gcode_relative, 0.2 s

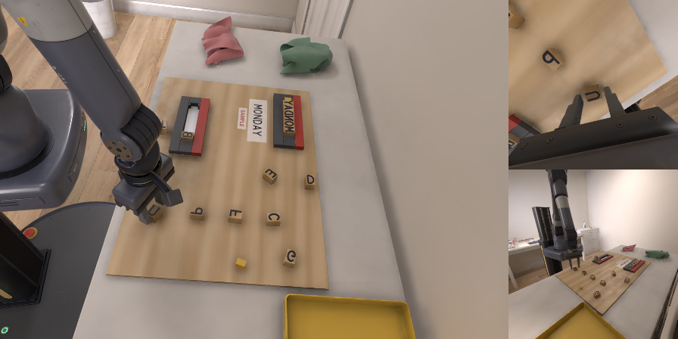R 325 -125 38, 0 0 -100, -57 -82 0, 41. Camera 414 -495 647, 17 59 -79, 98 -15 10

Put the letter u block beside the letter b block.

G91 G1 X0.8 Y-0.3 Z-0.8
